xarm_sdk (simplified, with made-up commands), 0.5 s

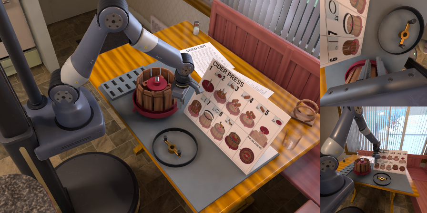R 492 -162 903, 0 1 -100, -80 -60 0, 19. Base. Camera -15 -916 1862, 32 60 -73, 88 -48 0
arm.set_servo_cartesian([491.6, -161.8, 902.8, -179.8, 0.7, -53.2])
arm.set_gripper_position(144)
base.move(0.0, 0.0, 0.0)

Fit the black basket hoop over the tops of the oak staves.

arm.set_servo_cartesian([484.6, -207.2, 816.5, -180.0, 0.3, -53.2])
base.move(-0.2, 0.0, 0.0)
